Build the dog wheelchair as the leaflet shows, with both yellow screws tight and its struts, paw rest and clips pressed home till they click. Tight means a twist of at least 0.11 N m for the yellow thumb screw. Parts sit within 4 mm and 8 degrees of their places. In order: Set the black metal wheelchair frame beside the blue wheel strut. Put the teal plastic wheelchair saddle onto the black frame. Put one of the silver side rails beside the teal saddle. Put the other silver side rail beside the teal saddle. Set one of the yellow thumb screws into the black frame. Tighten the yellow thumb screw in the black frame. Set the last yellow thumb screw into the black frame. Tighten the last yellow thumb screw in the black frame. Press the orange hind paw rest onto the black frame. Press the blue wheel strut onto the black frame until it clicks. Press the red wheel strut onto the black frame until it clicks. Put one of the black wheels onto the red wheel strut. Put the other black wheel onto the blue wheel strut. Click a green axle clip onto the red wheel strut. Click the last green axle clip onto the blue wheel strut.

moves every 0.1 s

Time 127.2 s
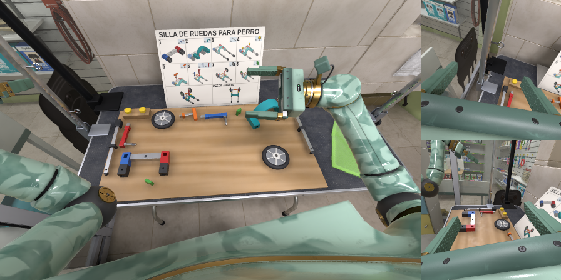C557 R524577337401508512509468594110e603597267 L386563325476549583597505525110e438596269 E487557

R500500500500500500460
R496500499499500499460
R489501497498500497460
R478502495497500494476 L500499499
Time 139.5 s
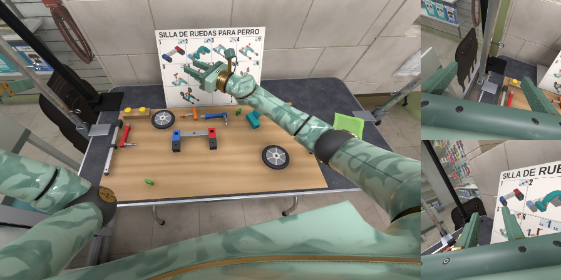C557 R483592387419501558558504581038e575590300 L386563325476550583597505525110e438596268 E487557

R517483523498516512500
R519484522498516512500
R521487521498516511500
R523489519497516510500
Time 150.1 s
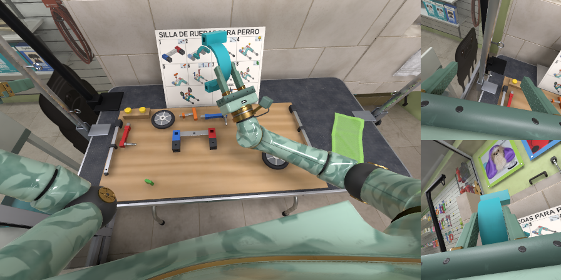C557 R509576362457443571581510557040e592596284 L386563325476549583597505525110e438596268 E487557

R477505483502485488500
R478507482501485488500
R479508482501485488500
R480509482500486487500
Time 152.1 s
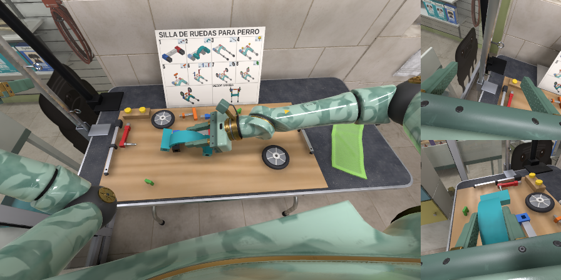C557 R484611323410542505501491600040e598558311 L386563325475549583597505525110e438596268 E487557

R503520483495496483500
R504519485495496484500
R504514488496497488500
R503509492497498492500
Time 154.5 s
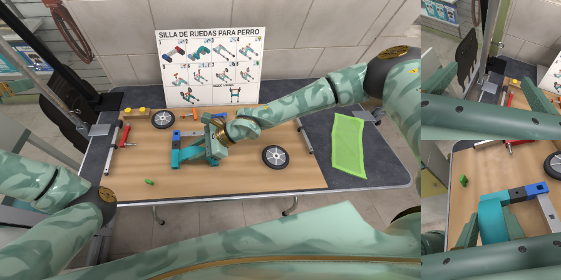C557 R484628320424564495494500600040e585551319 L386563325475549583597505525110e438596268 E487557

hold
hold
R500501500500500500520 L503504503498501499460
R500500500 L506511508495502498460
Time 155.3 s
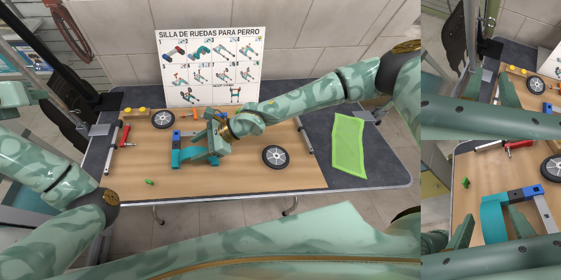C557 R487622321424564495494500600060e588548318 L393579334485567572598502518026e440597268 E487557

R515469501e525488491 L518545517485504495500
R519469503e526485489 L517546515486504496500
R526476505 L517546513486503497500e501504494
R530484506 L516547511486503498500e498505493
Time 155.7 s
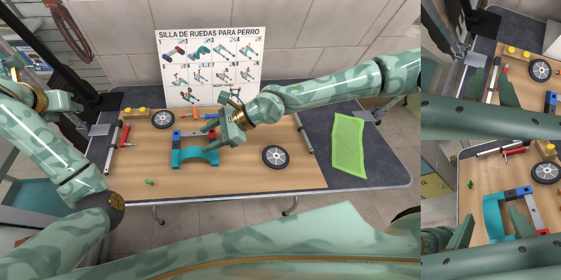C557 R495611322424564496494499600060e599543313 L399597340492581558599500514026e443598267 E487557

R526492505 L515548509487503498500
R519497504 L516547508488503498500
R510500502 L515545507488502499500
L512542505489502500500e496502498
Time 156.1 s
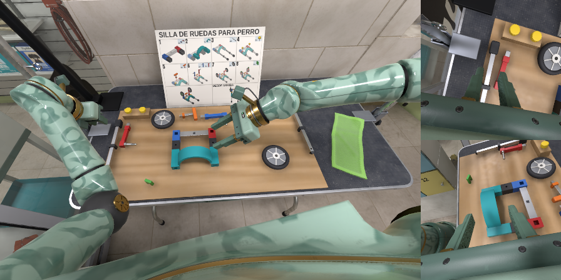C557 R504609324424564495494500600060e607543307 L406620345496592540600500509026e445598266 E487557

L509532503493502500500e492503496
L505521501496501500500
L503509501498500500500
L501502500
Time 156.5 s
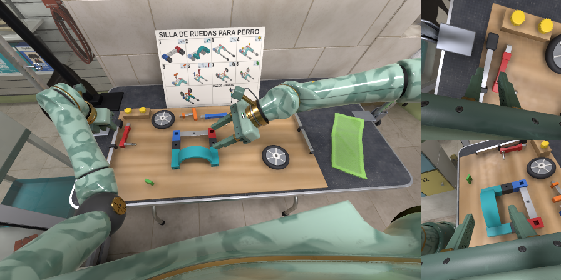C557 R503609324424564495494500600060e607543308 L408628345497594534600500508026e443599266 E487557

hold
R500499500
hold
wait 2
L499506501
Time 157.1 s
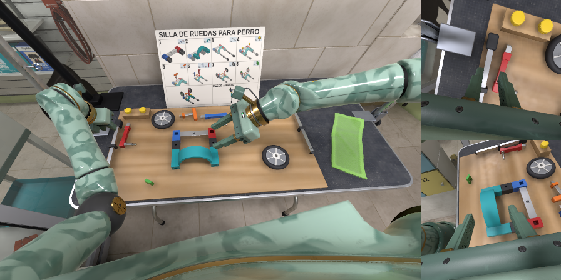C557 R504609324424564495494500600060e607543307 L408628345497594534600500508026e443599266 E487557

L498513502
L497520504
L497525505
L497524505
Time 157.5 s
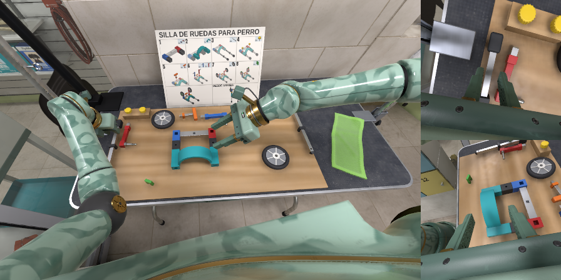C557 R504609324424564495494500600060e608543307 L407638347497594534600500508026e444598266 E487557

L498519503
L499513502
L500509501
hold
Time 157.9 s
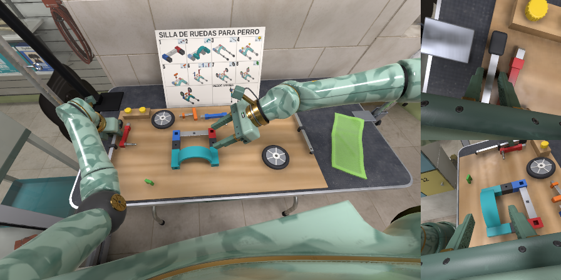C557 R504609324424564495494500600060e608543307 L406644349497594534600500508026e444598266 E487557

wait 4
L500499499
hold
hold
hold
L500500499500500499474
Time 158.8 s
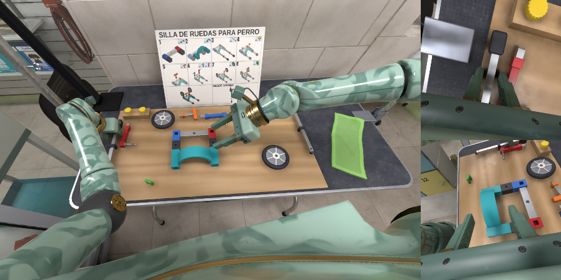C557 R504609324424564495494500600060e607543307 L406643348497594534600500508026e444598266 E487557

hold
L499499500
hold
hold
hold
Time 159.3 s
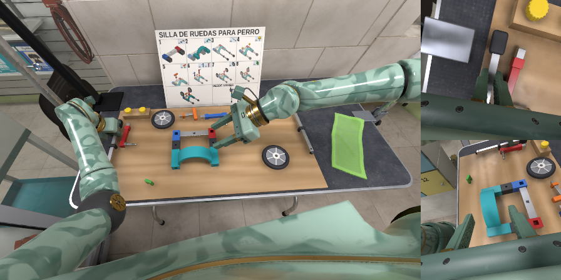C557 R504609324424564495494500600060e607543307 L406643348498594534600499508011e443598266 E487557

L500493499
L500486499
L501476500
L500469500
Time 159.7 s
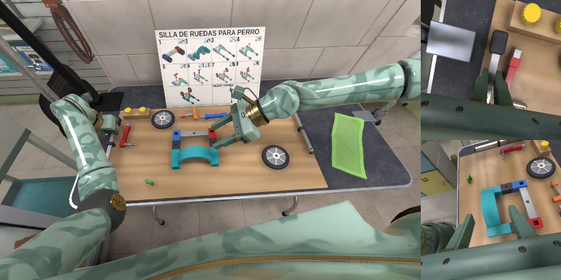C557 R504609324424564495494500600060e608543307 L406639348498594534600500508011e443598267 E487557

L500471500
L500478500
L500488500
hold
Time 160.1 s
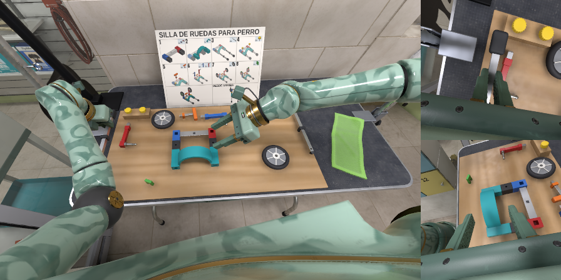C557 R504609324424564495494500600060e607543307 L406628348497594534600500508011e442596268 E487557

hold
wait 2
B499498502
B496494508
B493487517
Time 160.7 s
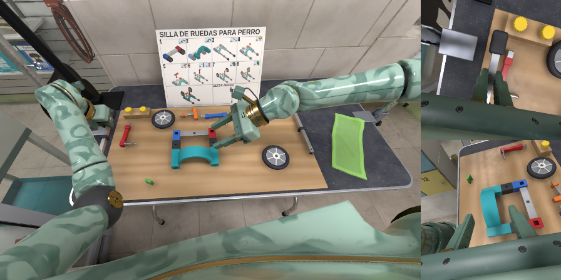C557 R504609324424564495494500600060e608543307 L406629348498594534600499508011e442596268 E487557

B489480525
B486474533
B483468540
B481463545
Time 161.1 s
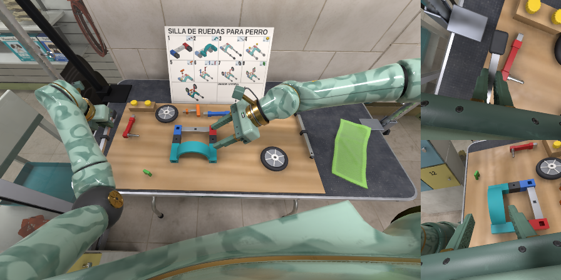C557 R504609324424564495494500600060e608543307 L406628348498594534600499508011e442596268 E487557

B480460549
B479459552
B478458553
B478458552
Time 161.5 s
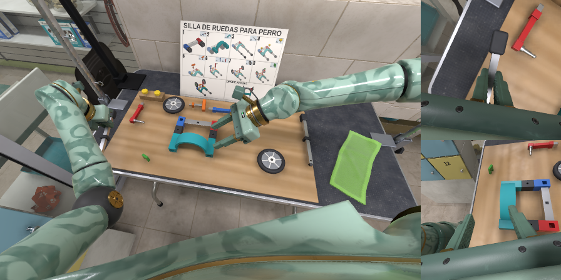C557 R504609324424564495494500600060e608543309 L406628348498594534600500508011e443596266 E487557

B479459550
B481462547
B483466542
B485471536
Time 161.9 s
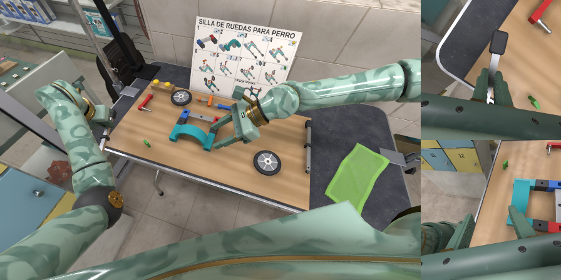C557 R503609324424564495494500600060e607543308 L406628348497594534600500508011e442597268 E487557

B487477529
B491484521
B495491512
hold
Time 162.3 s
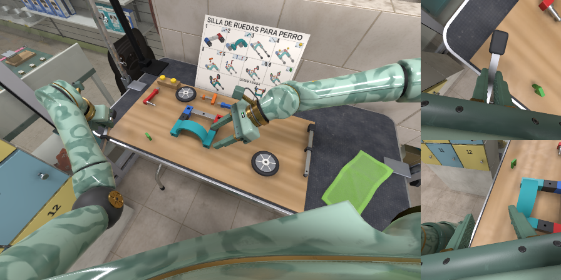C557 R503609324423564495494499600060e607543308 L406628348497594534600500508011e442597268 E487557

hold
hold
hold
R500502507500502500486 L499496499501500503500
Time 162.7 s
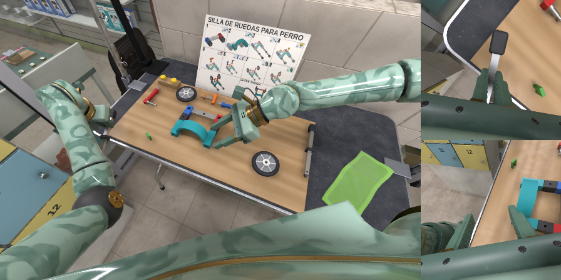C557 R504609324424564495494500600060e607543307 L406628348498594534600500508011e442596268 E487557

R498506516500505500500 L496493499502499506500
R496512528500508500500 L493488499503498510500
R496516539500511500500 L490483500504497514500
R496518546500513500500 L489480500505497517500e499508489
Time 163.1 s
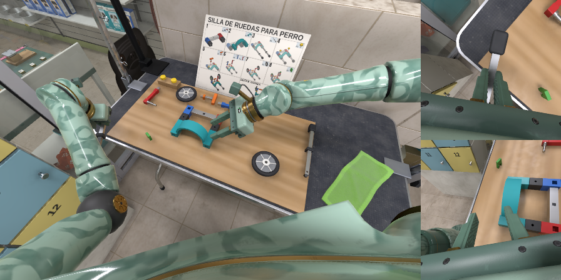C557 R502614336423564504505500600046e604546310 L403624348483591538598513511011e444598266 E487557

R496520549500514500500 L489479499505497518500e495510487
R495520550500514500500 L489480499506498518500
R495520551501514500500 L489479499506498518500
R496519549501514500500 L491479499506498518500
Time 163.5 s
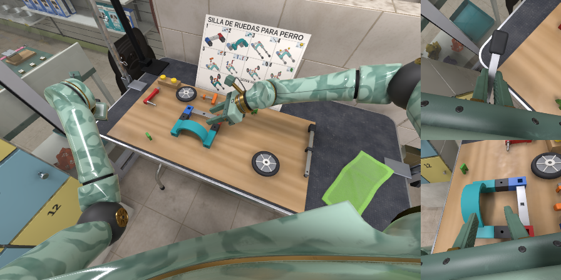C557 R501621354425564516522501598046e595553314 L399616348461581543592535516011e444601261 E487557

R497517544501513500500 L492479499506499518500
R498513534501510500500 L492480499507499518500
R499509523500507499500 L492479499507499518500
R499504511500504499500 L494479499507500518500
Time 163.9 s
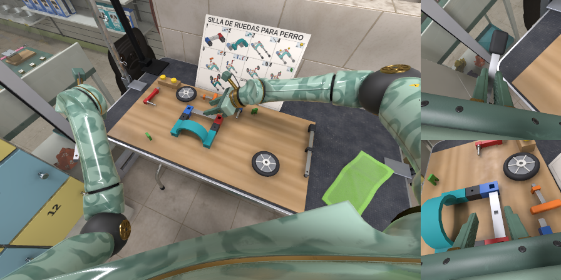C557 R499629372429564529538500592046e587558316 L395606348439561550577559523011e445604256 E487557

R500501503 L496478499507501518500
L498478499508501518500
L499478499508502517500
R500499500 L500478499507503517500
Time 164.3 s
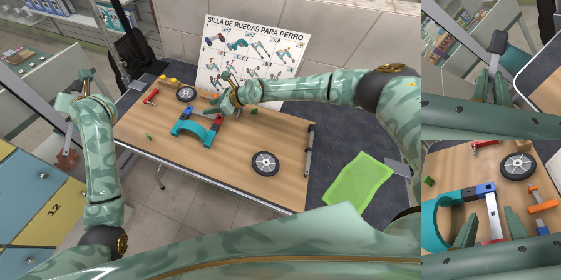C557 R499629373430565530539500592046e586558316 L394597348427537557560574529011e444607251 E487557

L500477499507503518500
L502478498508503518500
L504478498508503517500e496504487
L506479499507504517500e495504488
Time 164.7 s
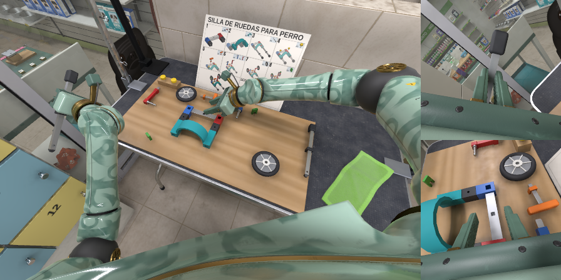C557 R499629373430565530539500592046e586558316 L395587347423510563541584536011e441610245 E487557

L507478499507505517500
L508479499507506517500
L509479498506506517500
L511480498506507517500
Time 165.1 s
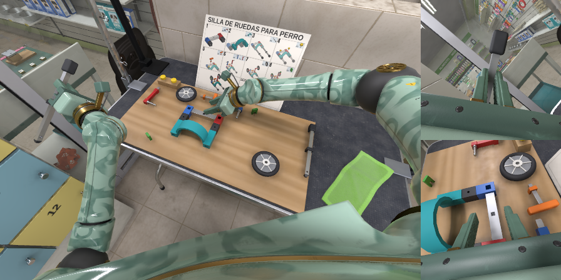C557 R499629373430565530539500592046e586558316 L398580347428488569524588541011e435611240 E487557

L513481498506507517500
L514483498505507517500
L516484498505508517500
L517484498505509517500
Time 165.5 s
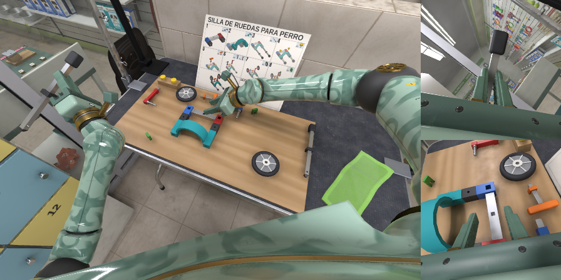C557 R499629373430565530539500592046e586558316 L405571346444463574504588547011e426611236 E487557

L517485497504509517500
L517487497503509517500
L519489497503510516500
L520491497502510516500
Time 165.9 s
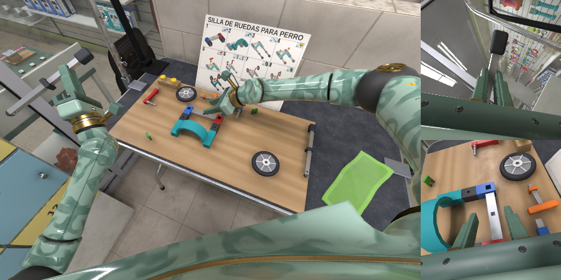C557 R499629373430565530539500592046e586558316 L413566345466448579490585551011e415608232 E487557

L520492496502510516500
L521493496502510516500
L520494496501510516500
L512496498500506510500
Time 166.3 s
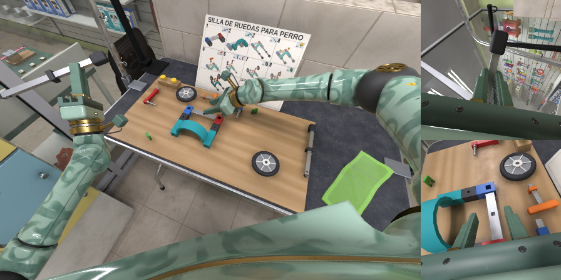C557 R499629373430565530539500592046e586558316 L421563343491442581478580555011e403603231 E487557

L504499499
hold
hold
L509499498500504507500
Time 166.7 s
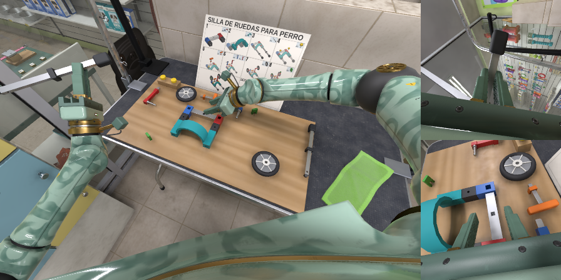C557 R499629373430565530539500592046e586558316 L423563343494442581476580556011e402602231 E487557

L518499496499509513500
L521500495498511516500
L522502494498510516500
L522504494498510516500
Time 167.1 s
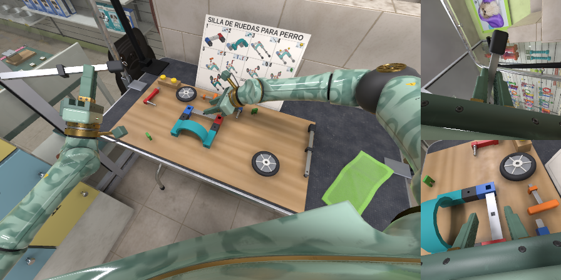C557 R499629373430565530539500592046e586558316 L431564342517445582467575557011e392595230 E487557

L521505494497510516500
L520507493496510517500
L519509493495510517500
L519509493494509516500
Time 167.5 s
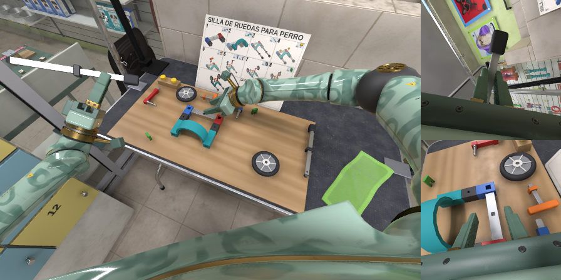C557 R499629373430565530539500592046e586558316 L439567339541457580458569559011e383586231 E487557

L518510493494509516500
L517512492494509516500
L516514492494509516500
L515515491493508516500
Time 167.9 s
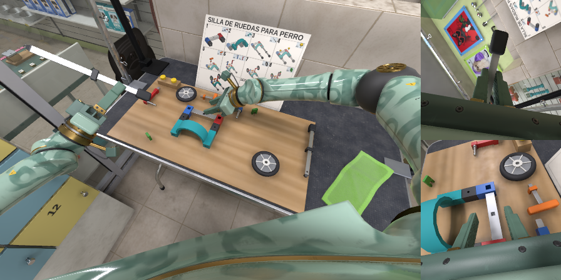C557 R499629373430565530539500592046e586558316 L446573336559477577450564558011e376577232 E487557

L513516491492507517500
L512517491492506517500
L511517491492506516500
L510518490492506516500
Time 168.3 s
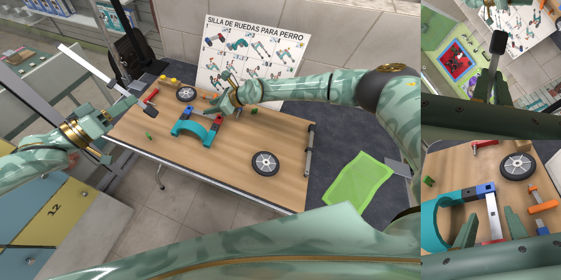C557 R499629373430565530539500592046e586558316 L451580332569501572440557556011e372566235 E487557

L508518490491505517500
L506519490491505517500
L505520490491504517500
L504520489491503517500
